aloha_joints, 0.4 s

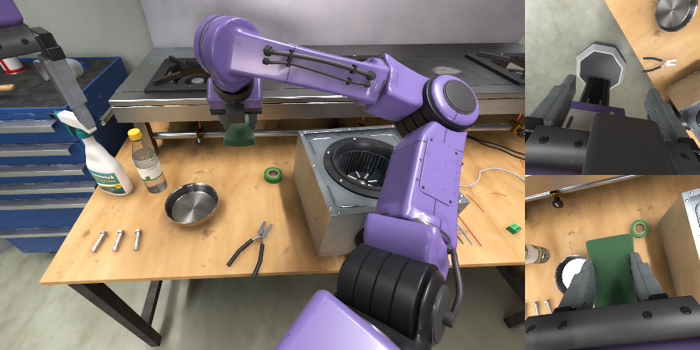R joints 153 69 56 118 -46 -128 -50, 459 -372 295, 35 -36 -86, -71 -70 0, 47. L joints 157 -12 48 50 40 -135 95, 420 -52 441, 0 0 -100, 0 -100 0, 94. Torso joints 623. Camera 105 -60 583, 49 -53 -69, -74 -68 0
[2.743, -0.201, 0.831, 0.871, 0.706, -2.352, 1.666, 1.00, 2.663, 1.210, 0.976, 2.057, -0.804, -2.237, -0.881, 0.50, 0.623]

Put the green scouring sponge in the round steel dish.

[2.744, -0.200, 0.831, 0.872, 0.705, -2.350, 1.665, 1.00, 2.420, 1.019, 0.956, 2.065, -1.043, -1.920, -0.820, 0.49, 0.623]
